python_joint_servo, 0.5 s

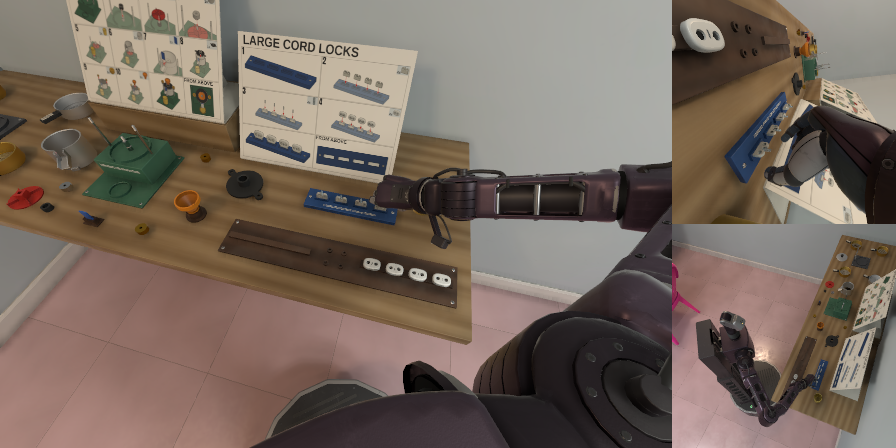R joints 85 83 -116 123 17 -23 17, 452 -289 63, 53 -29 -80, 53 85 5, 26, tips 13 13 104, 13 66 105, 5 37 63, -8 34 55, -18 33 50. Torso joints 639. Base. Head -22 54. Camera 118 -30 550, 54 -22 -81, -38 -93 0
arm.servo_j([1.476, 1.449, -2.030, 2.138, 0.300, -0.402, 0.298])
arm.gripper.move(0.026)
arm.move_thumb(0.013, 0.013, 0.104)
arm.move_index(0.013, 0.066, 0.105)
arm.move_middle(0.005, 0.037, 0.063)
arm.move_ring(-0.008, 0.034, 0.055)
arm.move_little(-0.018, 0.033, 0.050)
torso.move(0.639)
base.move(0.000, 0.000, 0.000)
head.move(-0.389, 0.951)

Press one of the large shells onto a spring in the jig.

arm.servo_j([1.695, 1.579, -2.130, 2.100, 1.484, -0.470, -0.594])
arm.gripper.move(0.025)
arm.move_index(0.012, 0.066, 0.105)
